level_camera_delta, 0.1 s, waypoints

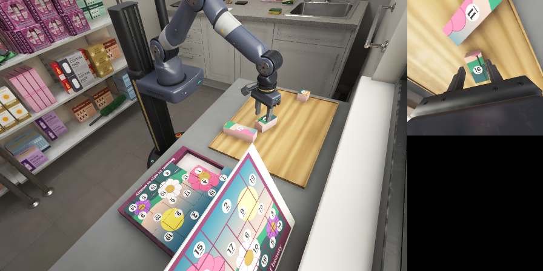R 184 573 688, -1 100 -1, -54 0 84, 49. Base. Camera 653, -7 69 72, 99 10 0

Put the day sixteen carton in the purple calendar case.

R519504512500496499500 B500501500
